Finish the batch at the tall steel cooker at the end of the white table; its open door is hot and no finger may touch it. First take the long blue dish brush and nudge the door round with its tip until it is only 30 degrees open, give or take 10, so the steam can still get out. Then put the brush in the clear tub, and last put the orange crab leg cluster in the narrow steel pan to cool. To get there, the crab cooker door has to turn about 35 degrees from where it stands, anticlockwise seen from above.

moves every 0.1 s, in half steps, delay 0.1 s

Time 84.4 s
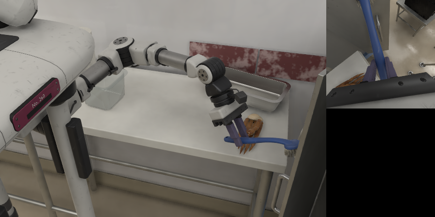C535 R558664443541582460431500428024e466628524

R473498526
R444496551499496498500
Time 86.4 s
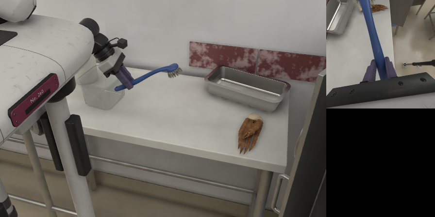C535 R468650505554584494490499400024e355640518

R390492560501476521500
R388494556500478523500
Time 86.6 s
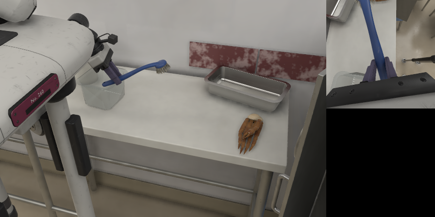C535 R459649510550586497497498400024e352640514

R388496554498478526500e454488442
R386496555498476530500e463478447
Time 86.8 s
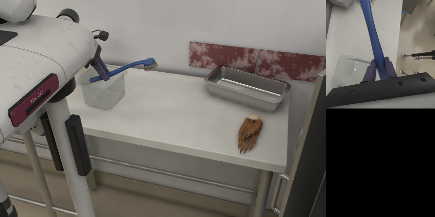C535 R448649515543590501505498400024e345639507

R384496551497476533500e464454440
R386494548497478533500e461416418
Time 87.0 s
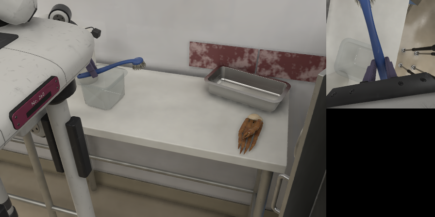C535 R433648522530595503516499401024e339635498

R389496545495478534500e468382403
R392498542493480534500e487390420
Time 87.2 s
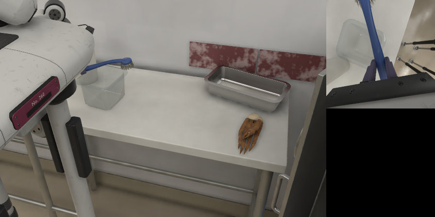C535 R422648527518598504524499403024e336623488

R408498534493482530500e500428451
R426498526494486525500
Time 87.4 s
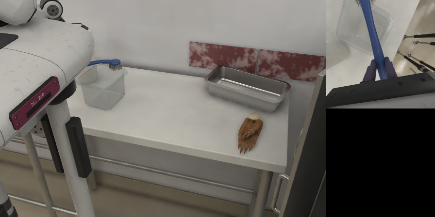C535 R412648531507600501530499405024e335615483

R457500515497492516500
hold
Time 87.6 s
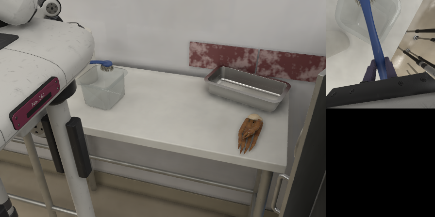C535 R407648532501600500533500406024e336614482

R498500501
hold
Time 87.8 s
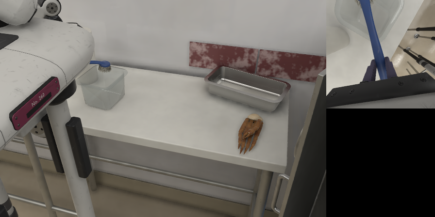C535 R406648532500600500533500406024e336613482

R503500501498500501500
R510508503497500510500
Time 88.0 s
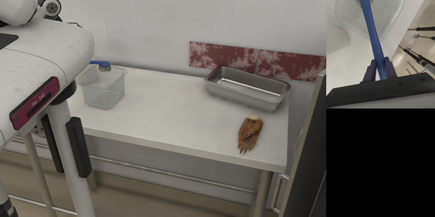C535 R406648533500600500533500406024e336613482

R518518504494500519500
R525524506492500526500
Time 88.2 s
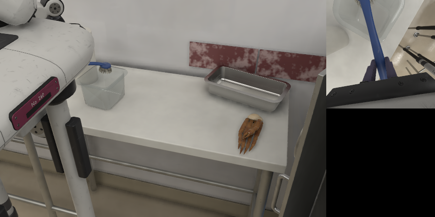C535 R407649533495600499533500406024e337612483

R526524508491498529500
R526524508491498529500
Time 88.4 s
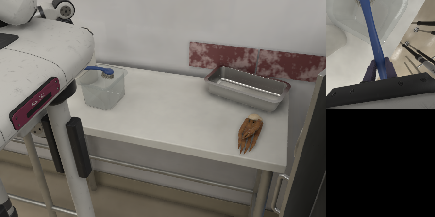C535 R410652534483598494534500406024e344605492

R525524506490500527500
R523524507490500525500
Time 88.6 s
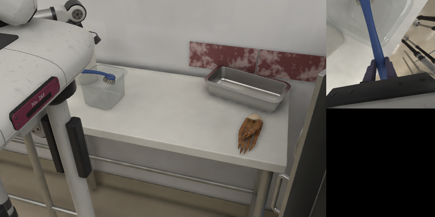C535 R412654534475596491534500406024e347603495

R522524507491500522500
R517528505495500517500
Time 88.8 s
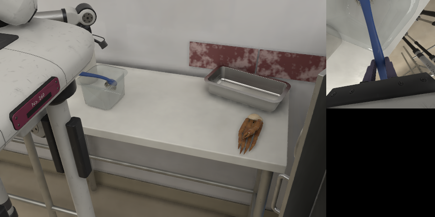C535 R415658535464593487534500406024e356599503

R509530501497500510524
R502520499
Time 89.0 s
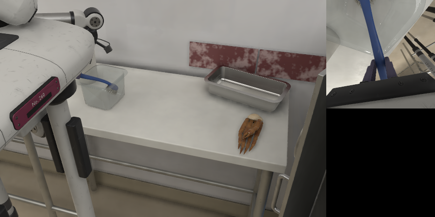C535 R416661535461591486534500406024e358599506

R500508500
hold
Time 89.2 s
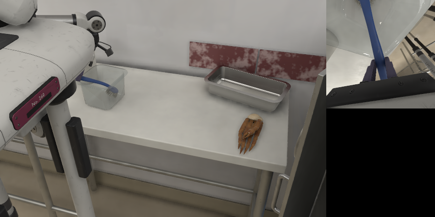C535 R416662535460591485534500406034e358600507

hold
hold
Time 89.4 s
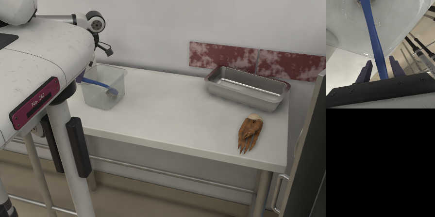C535 R416662535461591485534500406048e358600507

hold
hold
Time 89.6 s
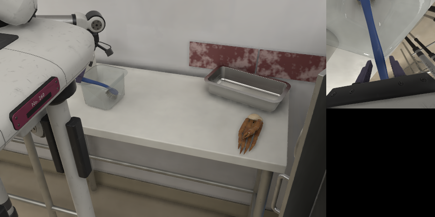C535 R416662535461591485534500406048e358600506

R524472509
R551448514501500497538
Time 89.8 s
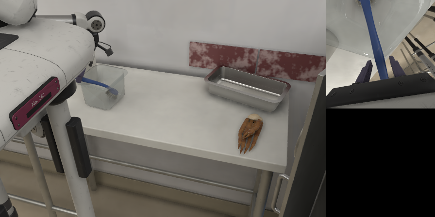C535 R417661535461591485534500406048e358600506

R580450506504498488500
R594472490509496478500e527506529
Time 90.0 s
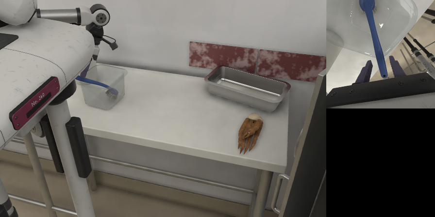C535 R426654537464592486535500406048e364597510

R598494478513494470500e511532532
R598510470515494465500e503536527
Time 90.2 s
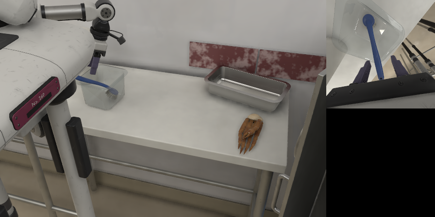C535 R436653535474596490536501407071e366599513

R596518466517492462500e501532521
R598518466517492462500e504548530
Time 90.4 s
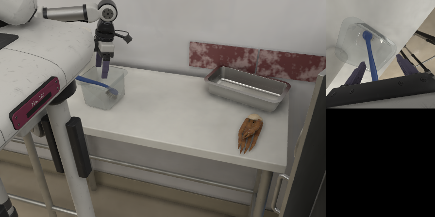C535 R446655531486599496539501408086e366603515

R600516465517492462500e514546533
R605518466517492464500e523528530
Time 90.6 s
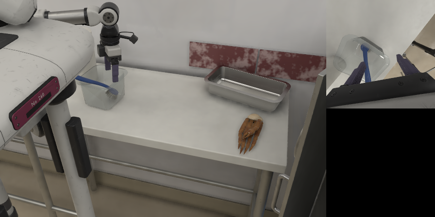C535 R456656528500600501542501409086e368608519

R608518464518490466500
R614518462517488469500e554514538
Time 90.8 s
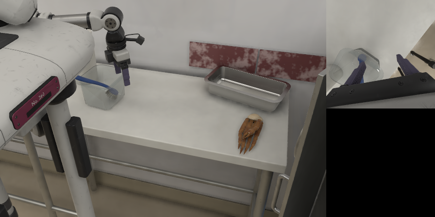C535 R467658524511599508545502411086e372608522

R615518464515486471500e571520547
R615520466514486474500e587506542
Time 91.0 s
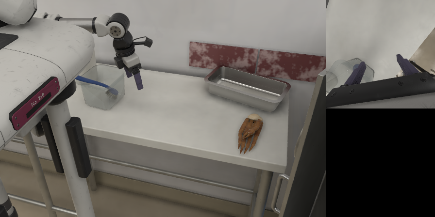C535 R479660521520597514550502413086e379610527

R615520464514484478500e601504541
R614518462512484481500e616510540
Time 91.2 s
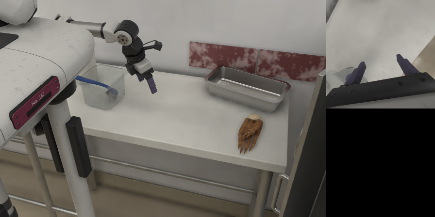C535 R488662518526595518553502415086e384610529

R613518467512484481500e622500527
R612520469513482483500e628506521
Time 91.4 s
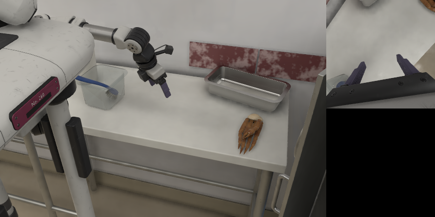C535 R503664513531592525560502420086e402611534

R612520467514482485500e638516513
R613518467512482485500e637514503
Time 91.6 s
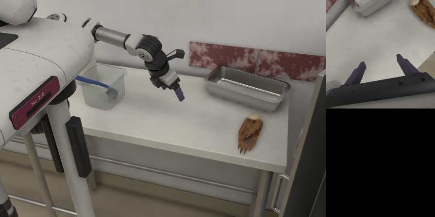C535 R511665511534589530564502423086e409611535

R612518467512482487500
R610518468512480487500
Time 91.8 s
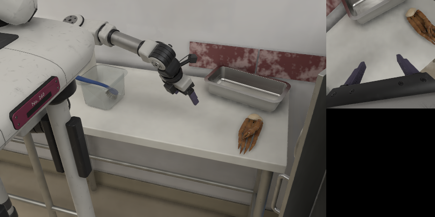C535 R526668506536586537570501428086e430612535

R610518468511480488500
R610520470511480490500
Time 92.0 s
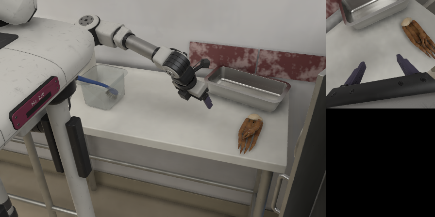C535 R537670503536583542575501434086e444612531

R610520470511480490500
R610518468511480490500
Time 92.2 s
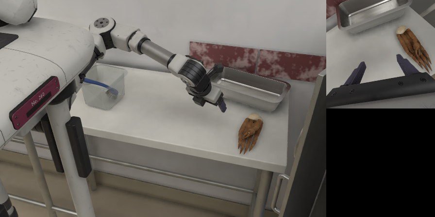C535 R549672500536580548579501439086e457613526

R608518471512480492500
R606518471512480492500
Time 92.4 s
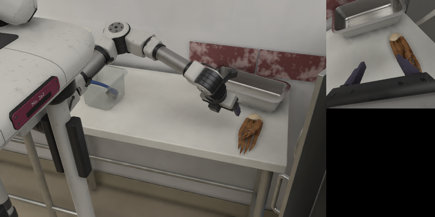C535 R560674496534578553584500445086e469616519

R596516473511482494500
R579512479509486495500
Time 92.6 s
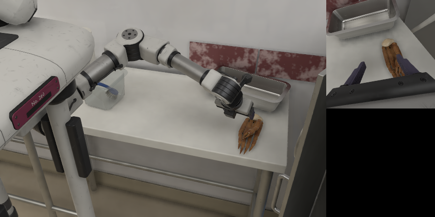C535 R570676493532575558587501451086e479619511

R547506488505492496500
R516502499
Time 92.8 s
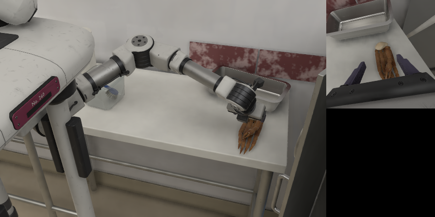C535 R576677491531574560589500454086e484620506

hold
hold
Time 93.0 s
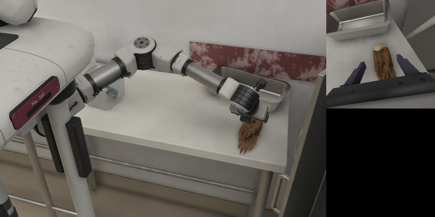C535 R576676491531574560589500455086e484621505

hold
hold
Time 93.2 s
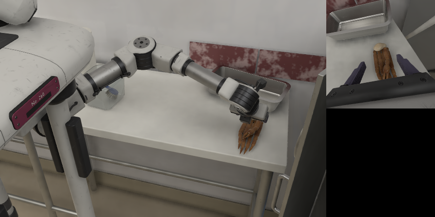C535 R576677492531574560589500454086e484621506

hold
R501500502
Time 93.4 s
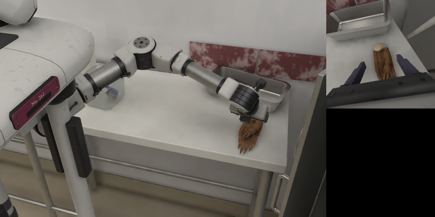C535 R576677492531573560589500454086e484620506

R501500502
hold
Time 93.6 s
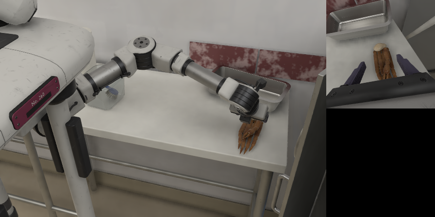C535 R576677492531573560589500454086e484620506

hold
hold
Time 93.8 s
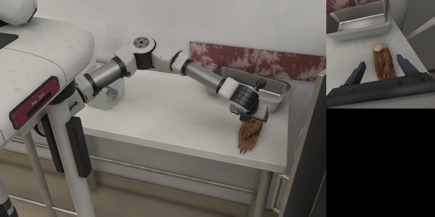C535 R576677492531573560589500454086e484621506

R506524511
R514548521502498499500
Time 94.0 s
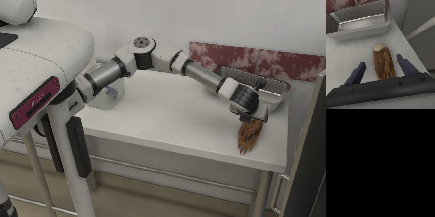C535 R576677492531573560589500454086e484620506

R514558523
R513550519500498500500
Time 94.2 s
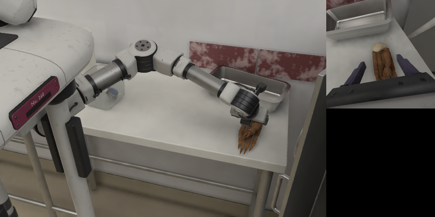C535 R578684495530573561589500455086e485625506

R508542516
R506534513
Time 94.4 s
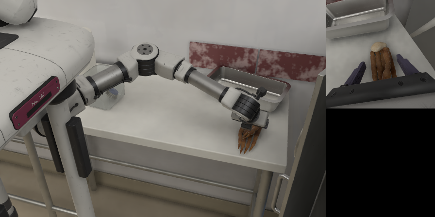C535 R579689497530573561590500456086e486628506

R503522508
R501508504
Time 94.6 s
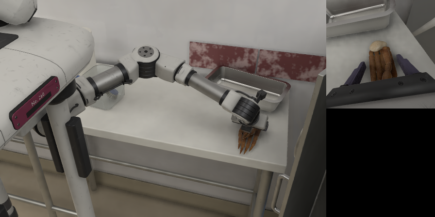C535 R580691498530573561590500456086e486629506

hold
hold
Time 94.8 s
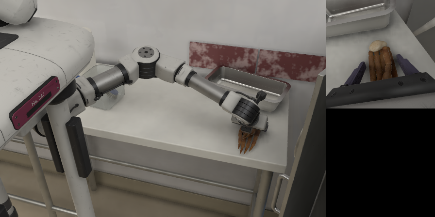C535 R580692498530573561590500456086e486629506

hold
hold
